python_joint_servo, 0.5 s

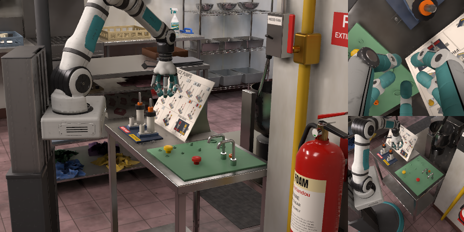R joints -48 24 101 1 55 31, 417 399 223, -1 0 -100, 96 28 -1, 32, tips 0 -24 146, 23 -8 147, 14 19 146, -14 19 146, -23 -8 146. Torso joints 744. Base. Camera 297 -1760 756, 7 96 -28, 100 -7 0
arm.servo_j([-0.835, 0.426, 1.758, 0.013, 0.962, 0.547])
arm.gripper.move(0.032)
arm.move_thumb(0.000, -0.024, 0.146)
arm.move_index(0.023, -0.008, 0.147)
arm.move_middle(0.014, 0.019, 0.146)
arm.move_ring(-0.014, 0.019, 0.146)
arm.move_little(-0.023, -0.008, 0.146)
torso.move(0.744)
base.move(0.000, 0.000, 0.000)

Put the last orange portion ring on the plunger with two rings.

arm.servo_j([-0.602, 0.454, 1.706, 0.003, 0.993, 0.438])
arm.move_thumb(0.000, -0.023, 0.146)
arm.move_middle(0.014, 0.020, 0.147)
arm.move_ring(-0.014, 0.020, 0.146)
